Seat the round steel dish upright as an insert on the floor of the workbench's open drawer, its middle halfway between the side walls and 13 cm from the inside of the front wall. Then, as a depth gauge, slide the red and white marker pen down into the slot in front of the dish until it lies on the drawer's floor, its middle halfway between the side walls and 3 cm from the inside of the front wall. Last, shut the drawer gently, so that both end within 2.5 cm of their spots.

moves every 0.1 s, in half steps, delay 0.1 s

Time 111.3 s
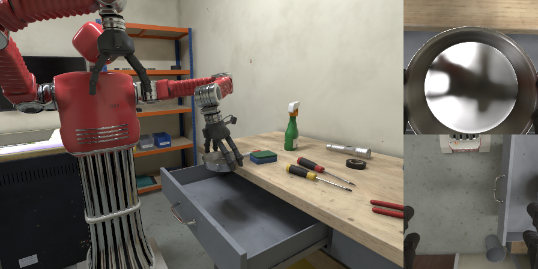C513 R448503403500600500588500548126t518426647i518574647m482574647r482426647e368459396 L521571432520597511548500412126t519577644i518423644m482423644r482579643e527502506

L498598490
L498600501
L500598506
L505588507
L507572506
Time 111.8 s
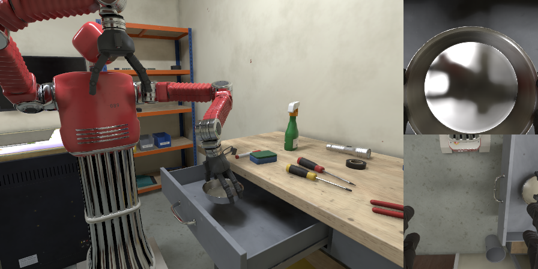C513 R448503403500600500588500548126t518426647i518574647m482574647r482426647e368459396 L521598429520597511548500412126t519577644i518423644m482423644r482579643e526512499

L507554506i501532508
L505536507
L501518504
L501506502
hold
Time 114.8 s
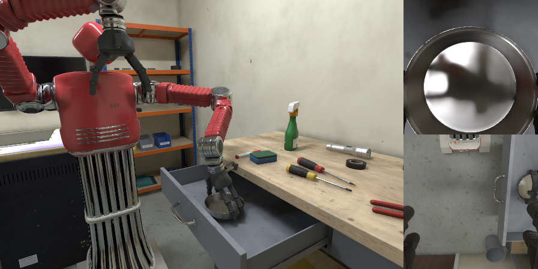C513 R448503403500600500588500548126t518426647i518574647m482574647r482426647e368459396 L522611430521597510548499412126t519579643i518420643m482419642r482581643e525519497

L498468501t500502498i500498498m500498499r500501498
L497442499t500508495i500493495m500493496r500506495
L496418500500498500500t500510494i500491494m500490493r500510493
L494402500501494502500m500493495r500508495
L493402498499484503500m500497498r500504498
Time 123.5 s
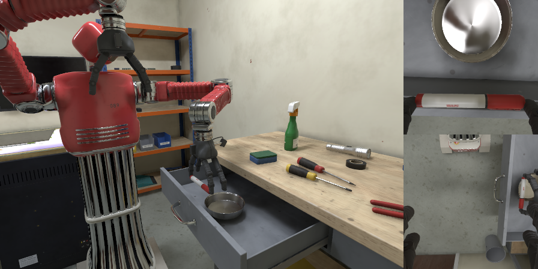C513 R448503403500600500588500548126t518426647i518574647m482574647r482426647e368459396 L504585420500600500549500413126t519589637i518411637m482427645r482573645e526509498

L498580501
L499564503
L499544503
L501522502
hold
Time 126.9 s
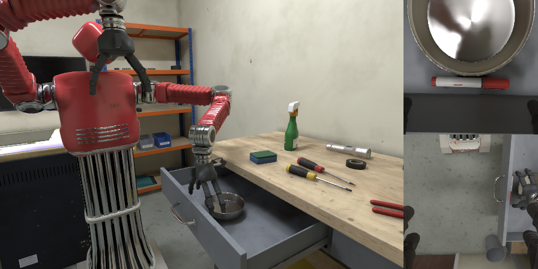C513 R448503403500600500588500548126t518426647i518574647m482574647r482426647e368459396 L504601420500600500548500412126t519588638i518410637m482418643r482580643e525517495

Li500503502
L498492501i500501501m500503502r500499501
L498470501t500496503i500504503m500506504r500495503
L498442501t500493505i500507505m500509506r500492505
L490414497t500490506i500510506m500511505r500490506
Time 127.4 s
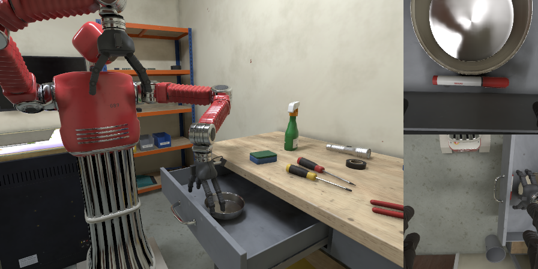C513 R448503403500600500588500548126t518426647i518574647m482574647r482426647e368459396 L504597420500600500548500412126t519583641i518414640m482418642r482583642e525514496

L477402490503500497500t500489504i500511506m500512503r500488504e498456490
L449418472505500492500t500491502i500512504m500512501r500488502e486458452
L420446458508500488500t500494501i500511502m500510500r500489501e470470415
L404480449508500488500i500510501m500510500r500491500e460488400
L400496446508500486500t500497500i500509500m500510500r500490500e446494392
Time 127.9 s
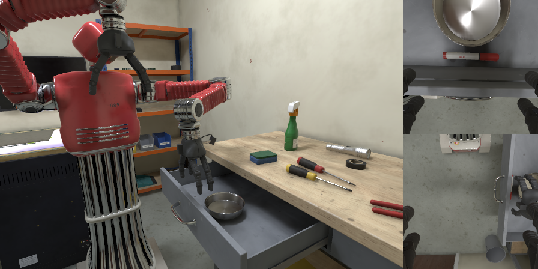C513 R448503403500600500588500548126t518426647i518574647m482574647r482426647e368459396 L494579414506600503548500412124t519570646i518430647m482435647r482567647e522507487

L402516450508500486500t500494500i500509500m500511500r500489500e438504393
L408530449506500487500t500492500i500510500m500511500r500489500
L426564462508500486500t500490500i500511500m500511500r500489500
L449586472506500487500t500490500i500511500m500511500r500489500
L472602489506500487500t500490500i500512500m500512500r500489500
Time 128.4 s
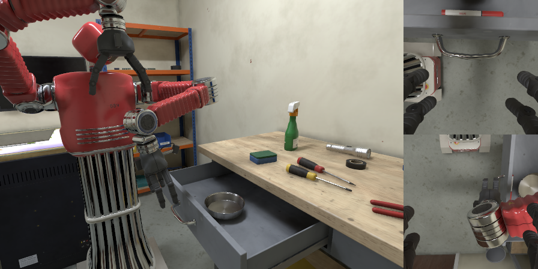C513 R448503403500600500588500548126t518426647i518574647m482574647r482426647e368459396 L470586401518598511548501413099t519560647i518445647m482451647r482551647e505509460

L491602499506500487500t500491500i500512500m500512500r500488500
L514584510t500491500i500512500m500512500r500488500
L535558519501502497500t500491500i500511500m500512500r500488500
L541526523t500490500i500511500m500512500r500488500
L536506523t500491500i500512500m500505500r500489500
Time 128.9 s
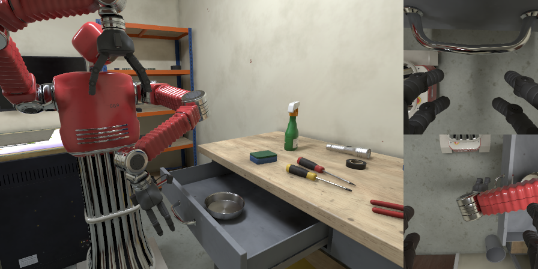C513 R448503403500600500588500548126t518426647i518574647m482574647r482426647e368459396 L471611402526595515548501412064t519544647i518464647m482470647r482532647e500522456

L531496520t500490500i500512500m500505500r500495500
L533498519499500498500t500490500i500505500r500496500
L549500526503500492500t500488500i500506500
L560502533506500487500t500497499i500504499
L571502539509500484500t500491498i500518496m500514496r500486496e517488517
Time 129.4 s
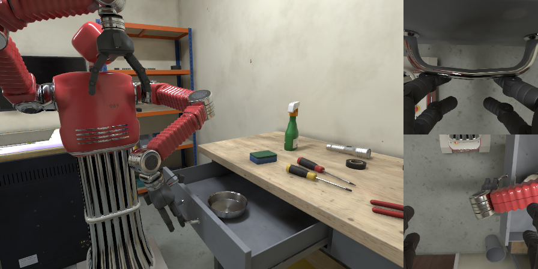C513 R448503403500600500588500548126t518426647i518574647m482574647r482426647e368459396 L479611406528595516548500412045t518531647i518471647m482476647r482524647e504521460

L581504544511500479500t500483494i500531489m500526490r500474490
L589504549512500476500t500477492i500537485m500531485r500469485
L591504549512500476500t500481493m500520490r500480490
L591500547512502476500t501493499i500509497m500506498r500495498
L588500546512502476500t501502503i500495504m500500501r500501501
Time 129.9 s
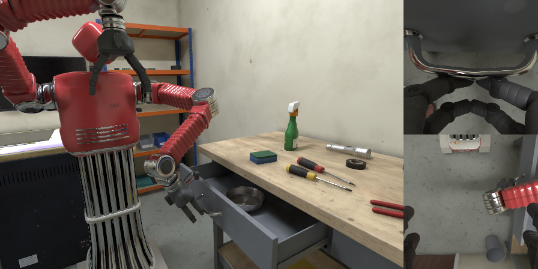C513 R448503403500600500588500548126t518426647i518574647m482574647r482426647e368459396 L498613417544586525549500413000t518511640i518498638m482495640r482505640e508520464

L589500549514500475500t500505503i500491505m500496502r500505502
L589500549515500477500t500506503i500490505m500493503r500507503
L588502550513500478500t500506503i500489505m500491503r500508503
L588502552513500478500t500505502i500489504m500492503r500508503e513500517
L583500550510500481500t500504501i500490503m500494502r500506502e515504522
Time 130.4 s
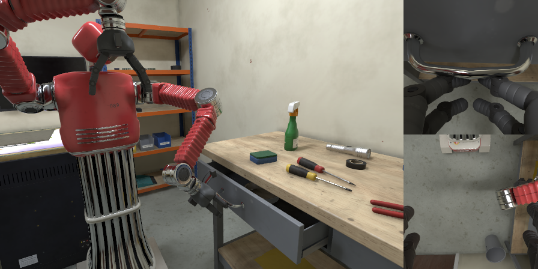C513 R448503402500600500588500548126t518426647i518574647m482574647r482426647e368459396 L520614429561571534549500413008t518516644i518492643m482488644r482512644e511521468

L579496545509500484500t500503501i500492502m500495501r500505501e520514535
L570494542t500503501i500493502r500504501e525510542
L558494536i500493502m500497501
L545492528499502498500
L534492521t500502500i500494501m500498500r500502500e517502528
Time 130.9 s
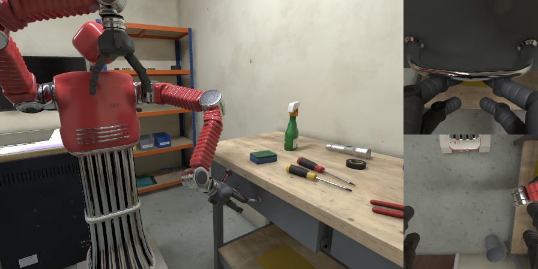C513 R448503403500600500588500548126t518426647i518574647m482574647r482426647e368459396 L538615438568563538549500413019t518520646i518485645m482481646r482520646e515523475

L518492514
L510492509i500494501m500499500
L503492501500500500500
hold
hold
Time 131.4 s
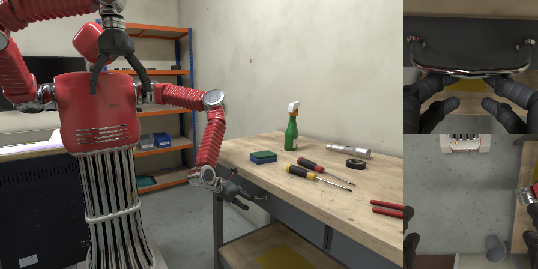C513 R448503403500600500588500548126t518426647i518574647m482574647r482426647e368459396 L543614441569562538548500412026t518522646i518480646m482479646r482521646e517523479

Lt500501501i500498501m500498501r500502501
L501496504i500497501
L504496505m500499500
hold
hold
L498496501
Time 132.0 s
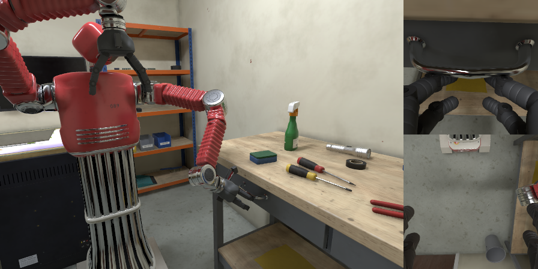C513 R448503403500600500588500548126t518426647i518574647m482574647r482426647e368459396 L543614441569562538548500412029t518523647i518477647m482477646r482523647e517523479

Lt501501500
hold
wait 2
L501498504
L506498504
L509496507i500498500
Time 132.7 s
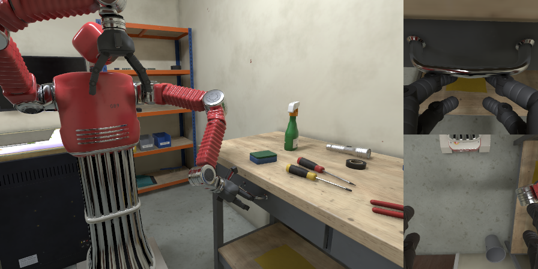C513 R448503403500600500588500548126t518426647i518574647m482574647r482426647e368459396 L543614441569562538548500412031t519523647i518477647m482477646r482523647e517523479

L510496509t499499499
L512496508i500499500
L514496510t499499500
L499496503
Li500500501
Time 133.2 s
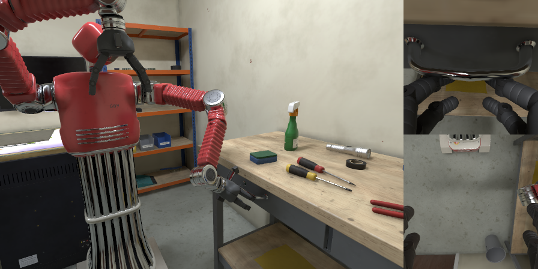C513 R448503402500600500588500548126t518426647i518574647m482574647r482426647e368459396 L544614442569562538548500413031t518522646i518476647m482477646r482523647e518523479

Lt501500500
hold
Li500501500
hold
L500494500t500501500i500500499m500499500
L484490491t500506500i500496499m500495500r500504499
L462484480t500510500i500491499m500492500r500508499
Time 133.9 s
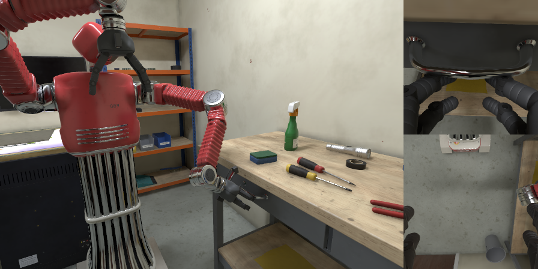C513 R448503403500600500588500548126t518426647i518574647m482574647r482426647e368459396 L543614442569562538548500413031t518523646i518476647m482477646r482523647e517523479

L436480467t500512500i500488500m500489500r500511500
L420478460t500510500i500488500m500489500r500512500
L422478459t500509500i500489500m500488500r500512500
L433480465t500510500i500490500m500488500r500512500
L450484474t500511500i500489500m500488500r500512500
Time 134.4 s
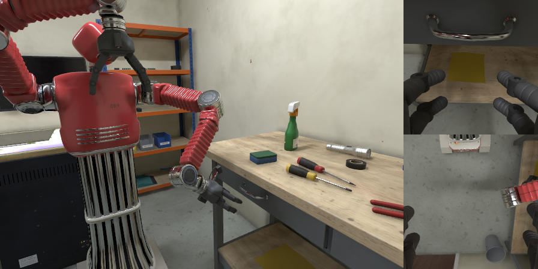C513 R448503403500600500588500548126t518426647i518574647m482574647r482426647e368459396 L526610432569562538548500412062t518539647i518461646m482462647r482538646e513523471

L465488481t500511500i500489500m500488500r500512500
L481492490t500511500i500488500m500488500r500511500
Lt500511500i500488500m500488500r500511500
Lt500511500i500488500m500489500r500511500
Lt500512500i500489500m500489500r500512500
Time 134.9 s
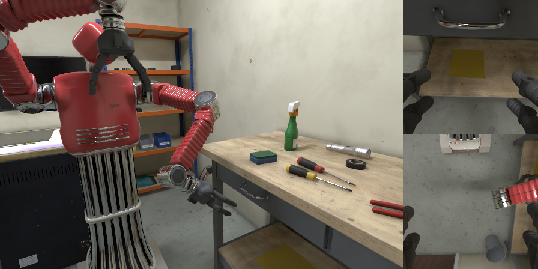C513 R448503403500600500588500548126t518426647i518574647m482574647r482426647e368459396 L520608428569562538548500412097t518557647i518444647m482443647r482556647e509523466

Lt500512500i500489500m500489500r500512500
Li500489500m500489500r500512500
Lt500507500i500492500m500492500
Lt500503500
Lm500499500
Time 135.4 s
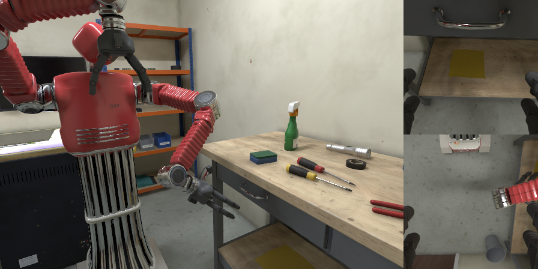C513 R448503403500600500588500548126t518426647i518574647m482574647r482426647e368459396 L520608428569562538548500412126t518573647i518427647m482427647r482573647e509523466

hold
hold
hold
hold
hold
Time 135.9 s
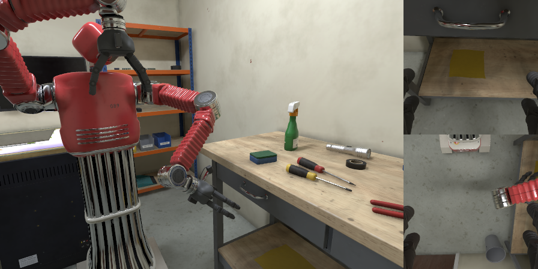C513 R448503403500600500588500548126t518426647i518574647m482574647r482426647e368459396 L520608428569562538548500412126t518573647i518427647m482427647r482573647e509523466

hold
hold
hold
hold
hold
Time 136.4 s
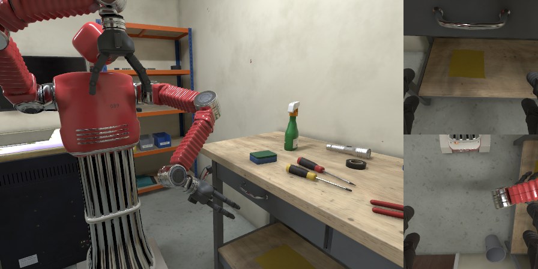C513 R448503403500600500588500548126t518426647i518574647m482574647r482426647e368459396 L520608428569562538548500412126t518573647i518427647m482427647r482573647e509523466

done
